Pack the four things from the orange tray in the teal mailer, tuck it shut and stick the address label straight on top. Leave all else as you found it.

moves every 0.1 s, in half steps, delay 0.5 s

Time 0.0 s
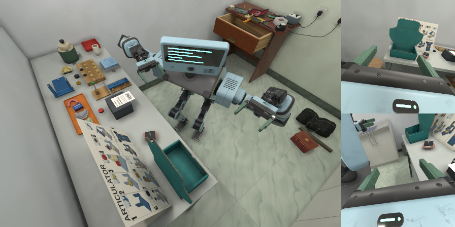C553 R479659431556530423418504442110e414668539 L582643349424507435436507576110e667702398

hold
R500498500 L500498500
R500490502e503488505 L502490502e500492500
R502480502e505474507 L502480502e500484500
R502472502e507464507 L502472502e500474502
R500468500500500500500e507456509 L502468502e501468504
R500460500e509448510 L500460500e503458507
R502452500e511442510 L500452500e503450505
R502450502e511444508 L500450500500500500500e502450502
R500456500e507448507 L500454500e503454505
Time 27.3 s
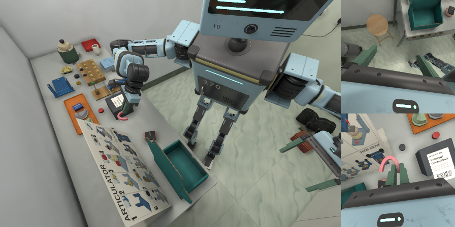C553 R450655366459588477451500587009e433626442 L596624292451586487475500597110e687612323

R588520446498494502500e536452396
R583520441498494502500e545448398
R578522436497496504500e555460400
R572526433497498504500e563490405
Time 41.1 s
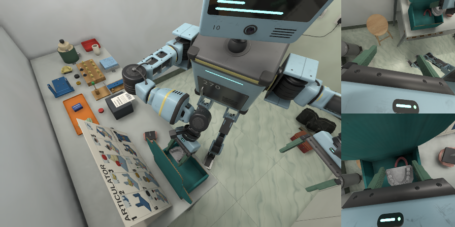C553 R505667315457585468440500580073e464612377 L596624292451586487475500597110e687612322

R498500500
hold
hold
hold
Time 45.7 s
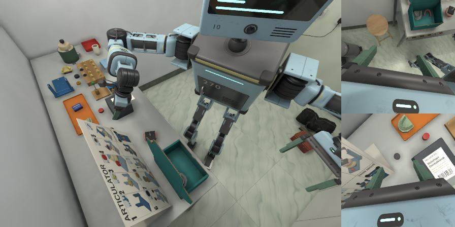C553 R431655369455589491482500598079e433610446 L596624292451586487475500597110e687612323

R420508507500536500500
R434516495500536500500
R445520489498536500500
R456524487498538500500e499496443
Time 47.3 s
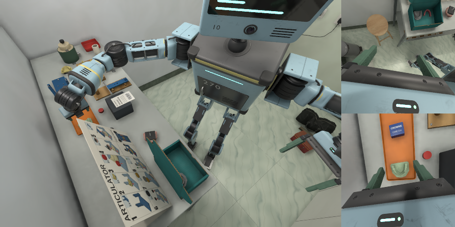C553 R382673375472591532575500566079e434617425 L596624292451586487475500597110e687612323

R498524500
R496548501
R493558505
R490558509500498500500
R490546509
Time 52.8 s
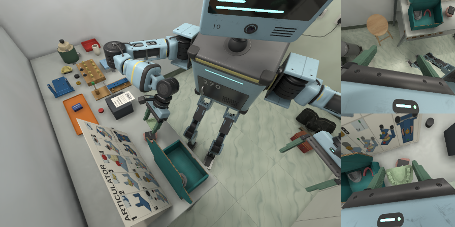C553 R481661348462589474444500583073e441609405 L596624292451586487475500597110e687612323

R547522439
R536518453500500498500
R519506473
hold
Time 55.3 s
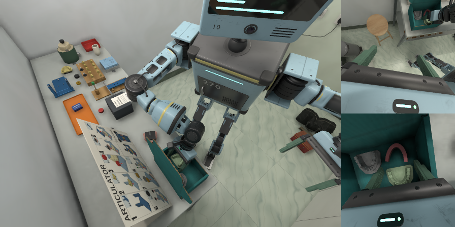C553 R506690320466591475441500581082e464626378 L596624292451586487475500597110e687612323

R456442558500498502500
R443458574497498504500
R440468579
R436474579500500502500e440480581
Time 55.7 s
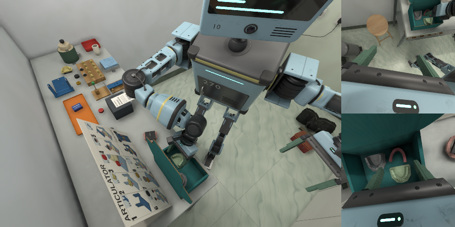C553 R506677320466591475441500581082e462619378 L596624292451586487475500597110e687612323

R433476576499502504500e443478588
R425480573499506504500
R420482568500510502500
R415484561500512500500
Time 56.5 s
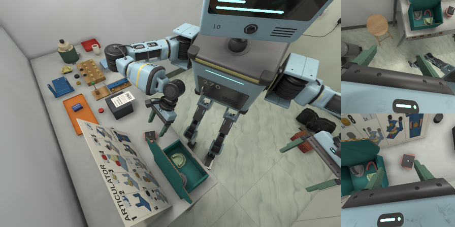C553 R481660350462589473442500581082e440608407 L596624292451586487475500597110e687612323

R404494541500522500500
R402494542502524500500
R402496542502524500500
R402496542500524502500
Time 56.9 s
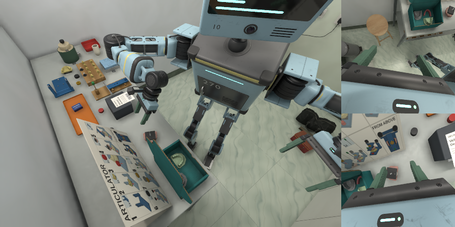C553 R461657362459588478453500588064e434609430 L596624292451586487475500597110e687612323

R404494541500522502500
R402494542500522500500
R402494542500524500500
R404494541500524502500
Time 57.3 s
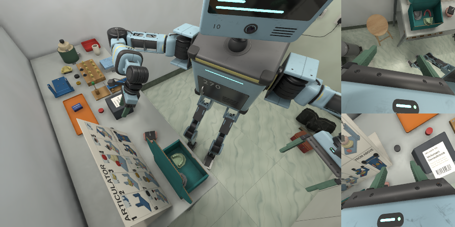C553 R437656373456589487471500596064e433611452 L596624292451586487475500597110e687612323

R404496541500522502500
R402496542500524500500
R404496539500524500500e499494504
R407500533500528500500e497492491
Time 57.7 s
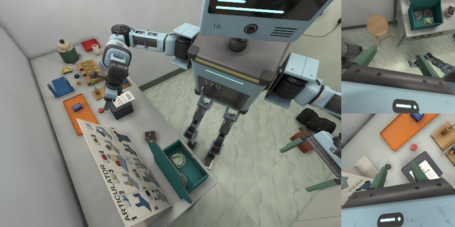C553 R416655383454589495488500599064e435612462 L596624292451586487475500597110e687612323

R413506524500534500500
R425512512500536500500
R435516503498536500500
R445522499498536500500
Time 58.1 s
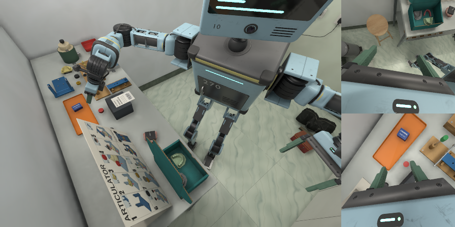C553 R397654391454589502504500600064e436613465 L596624292451586487475500597110e687612323

R454528498498536498500
R464534498498536498500
R472540499500536500500
R482544499500534500500
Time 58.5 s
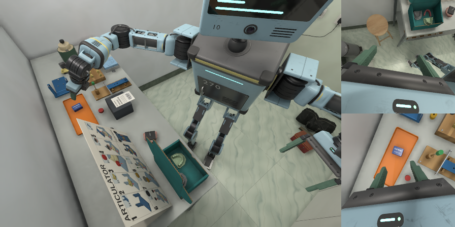C553 R379656396457589513529500596064e434612460 L596624292451586487475500597110e687612323

R492546501498532498500
R498542502498526498500
R500536500500520500500
R502522500500512500500
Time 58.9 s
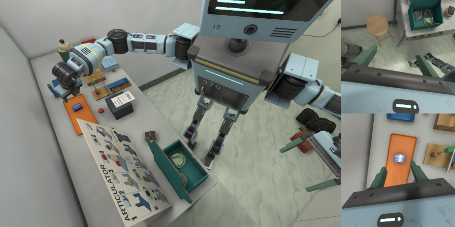C553 R369663397464590524554500584064e433613448 L596624292451586487475500597110e687612323

hold
hold
hold
R491522507
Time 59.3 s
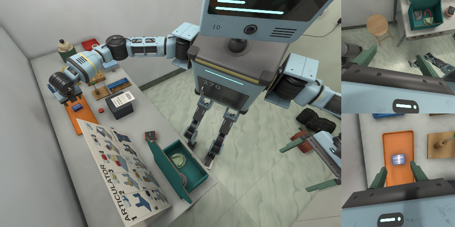C553 R367672397471591531572500570064e432616439 L596624292451586487475500597110e687612323

R484546513
R481558517
R483558515
R488548512
R490534509
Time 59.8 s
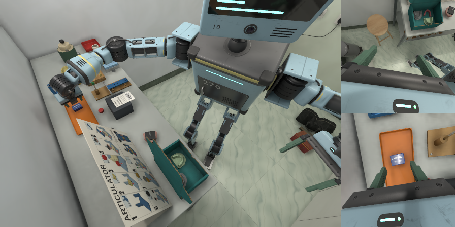C553 R367674397472591531574500567064e433618438 L596624292451586487475500597110e687612323

R495518503
hold
hold
R500498500500500500495
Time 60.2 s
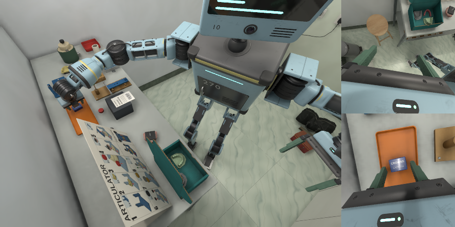C553 R364685400472591532574499567064e433622436 L596624292451586487475500597110e687612323

hold
R500500500500502500495
hold
R500500500500500500495
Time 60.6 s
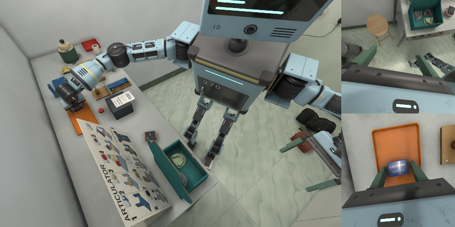C553 R363690401472591532574500567064e433624435 L596624292451586487475500597110e687612323

hold
R500500500500500500495
R500500500
R500500500500500500495
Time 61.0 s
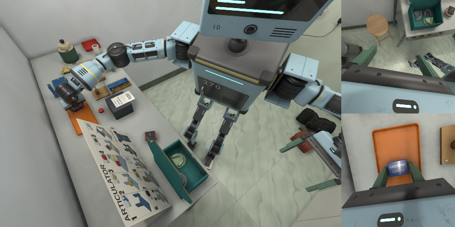C553 R363690401472591532574500567054e433624435 L596624292451586487475500597110e687612323

hold
R500500500500500500504
hold
hold
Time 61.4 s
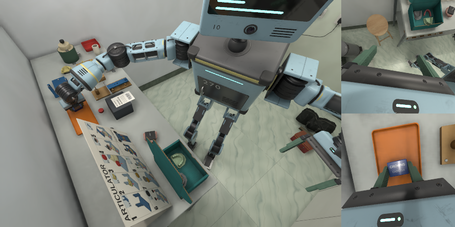C553 R363690401472591532574500567049e433624435 L596624292451586487475500597110e687612323

R500472500500498500500
R500442500500496500500e497468516
R500418500500496500500
R502408500500494500500
R509406497500488500500
R519408497500480502500
R532428493502472502500
R540452492502466502500
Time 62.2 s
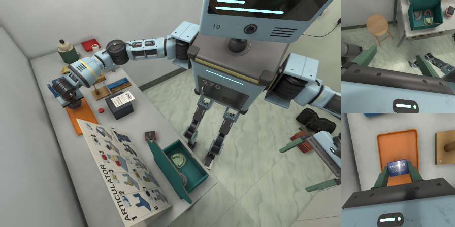C553 R363681401471591531573500568049e433621437 L596624292451586487475500597110e687612323

R542474491502464502500
R544484489502464502500
R547488488502464502500
R549490486502464502500
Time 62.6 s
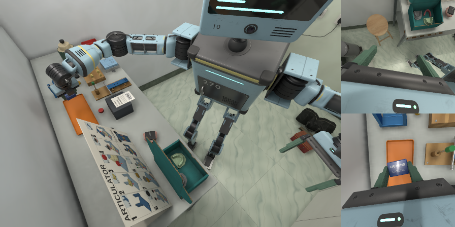C553 R366661401467590527564501577049e433613444 L596624292451586487475500597110e687612323

R551490484502464500500
R556492481502464500500
R565494476500464500500
R574496470500464500500
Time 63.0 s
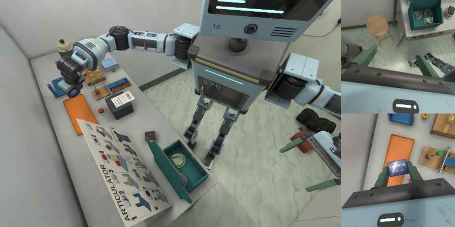C553 R377655398457589517538501593049e434612457 L596624292451586487475500597110e687612323

R586498462500464500500
R592500457500464500500
R595502453500466500500e495490491
R597502453500468498500
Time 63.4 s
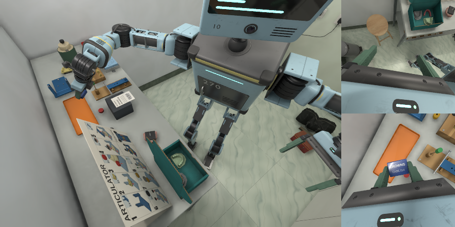C553 R389653393453588505511500599049e435612464 L596624292451586487475500597110e687612323

R597500453500470498500
R599504456500470498500
R598506458500474500500
R598506458500476500500
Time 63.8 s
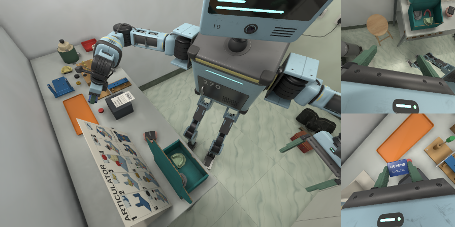C553 R409653384453588492484500599049e436612464 L596624292451586487475500597110e687612323

R598506460500480500500
R600506460500482498500e495486430
R600508460500484498500e499484421
R598510462500486500500e502488415
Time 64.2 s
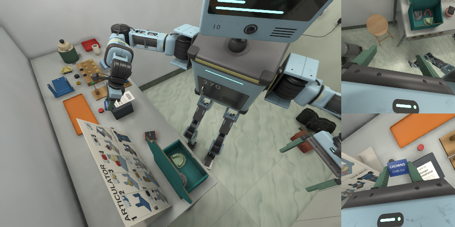C553 R428654375456588484464500593049e434611460 L596624292451586487475500597110e687612323

R598512460500488500500e508496404
R596512457500490498500e517492397
R593512453500490498500
R590512448500492500500
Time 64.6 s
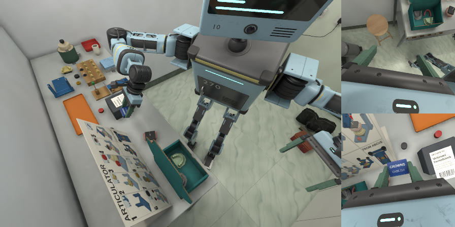C553 R449655366459588477451500587049e433609446 L596624292451586487475500597110e687612323

R588514444500494498500
R587516440500494498500
R582516437500496498500e557502404
R578516432500498498500e562500411
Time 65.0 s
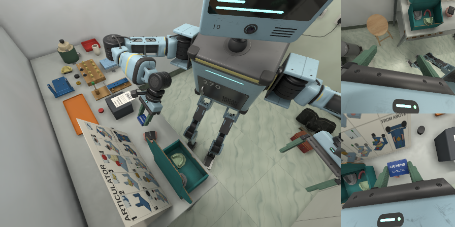C553 R471657356461588474443500583049e435607425 L596624292451586487475500597110e687612323

R575516429500500498500
R573520427500500498500
R571520427500500498500
R571518427500500498500
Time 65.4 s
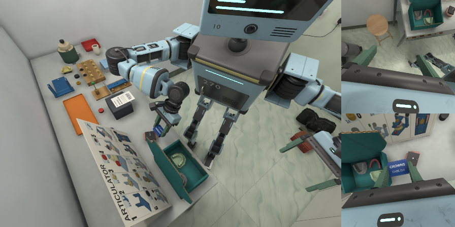C553 R492661341463589473440500580049e446608396 L596624292451586487475500597110e687612323

R569518428500500498500
R564516434500502498500
R554514444500500498500
R542510456500500498500
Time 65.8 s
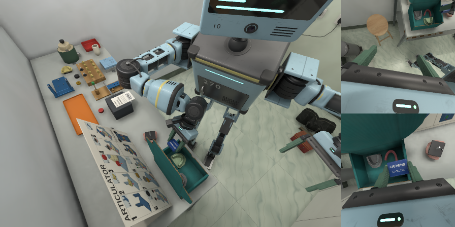C553 R508665325464590474440499580049e462611379 L596624292451586487475500597110e687611323

R522506475
R506502491
hold
hold
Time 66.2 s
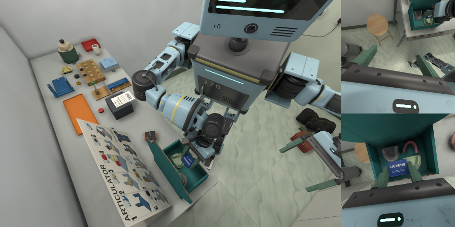C553 R520669312465590475441499581049e474613370 L596624292451586487475500597110e687611323

hold
hold
R498522500
R498544500
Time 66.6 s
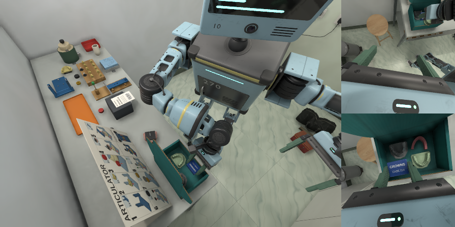C553 R524670307466591475441500581049e481615366 L596624292451586487475500597110e687611323

R498558502e500524500
R498558502
R498552500
R500544500
R500534500
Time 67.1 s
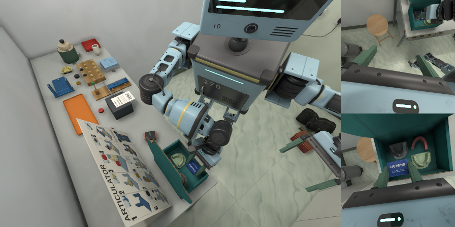C553 R524671307466591475441500581049e481616366 L596624292451586487475500597110e687611323

R500526500500500500510
R500514500498500500509
hold
hold
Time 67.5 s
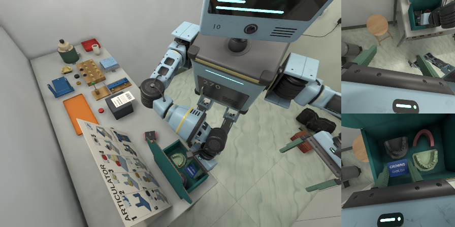C553 R524684307466591475441499581049e482621366 L596624292451586487475500597110e687612323

hold
hold
R500472500
R500440500
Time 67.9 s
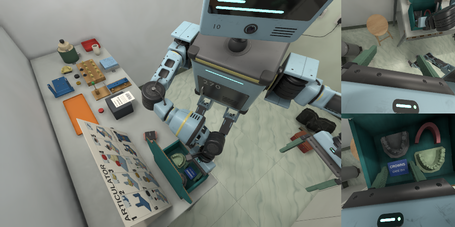C553 R524690307466590475441500581058e482625366 L596624292451586487475500597110e687612323

R500418502500498500500
R498410510500494500500
R492414525500484502500
R485426542498472502500
R481438552497466504500
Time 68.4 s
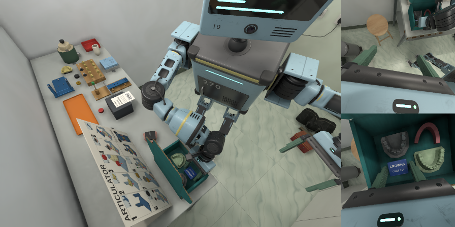C553 R524685307466590475441500581058e481621366 L596624292451586487475500597110e687612323

R481446554495464503500e440460541
R483450554495464503500
R485452554497464504500
R486456550497466504500
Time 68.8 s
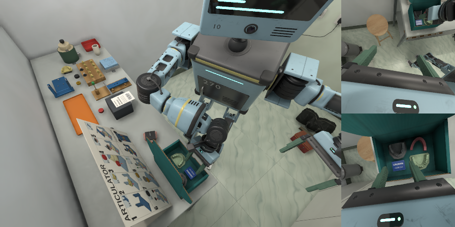C553 R523669310467590472436500577058e477614368 L596624292451586487475500597110e687612323

R486462546498470502500
R487466538498476502500
R491474529500482502500
R495486515500488502500
